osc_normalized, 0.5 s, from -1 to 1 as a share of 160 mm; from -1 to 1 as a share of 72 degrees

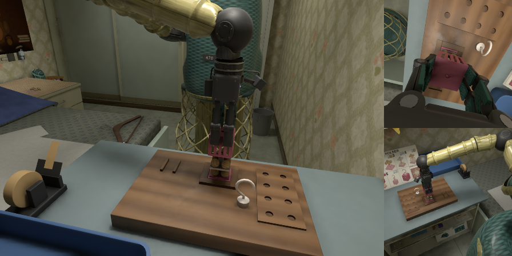R 697 163 168, 0 0 -100, 100 8 0, 58. Camera 1222 244 417, -87 -27 -41, -30 95 2

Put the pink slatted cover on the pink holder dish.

[-0.004, -0.001, -0.066, -0.003, 0.000, 0.003, 0.06]
